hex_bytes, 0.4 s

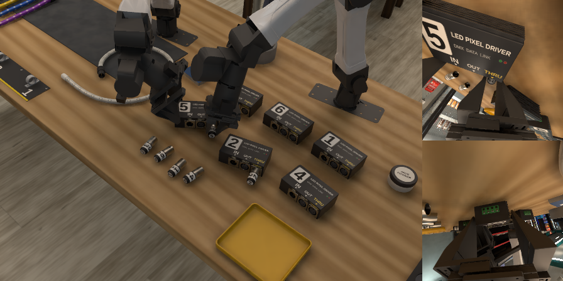R -57 763 822, 71 70 -1, 2 -1 100, 73. L 33 773 766, -22 92 -33, 97 23 -2, 22. Camera 794, 3 73 69, 100 -4 0

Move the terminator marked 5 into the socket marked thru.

7EC8047E78008008000007E77EE7DE80080080090E
